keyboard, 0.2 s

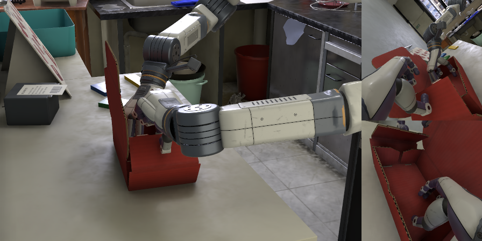R -71 513 1054, 12 99 -12, -59 -3 -81, 49, tips 16 15 124, 23 78 126, 7 80 125, -10 40 66, -22 39 60. L -49 413 927, -32 76 56, 27 64 -72, 30, tips 16 -15 107, 16 -79 107, 6 -43 74, -10 -40 66, -22 -39 59. Base. Camera 1311, 0 39 92, 100 0 0

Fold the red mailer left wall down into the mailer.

R> z6 L> d10 s37 k2 e1 x1
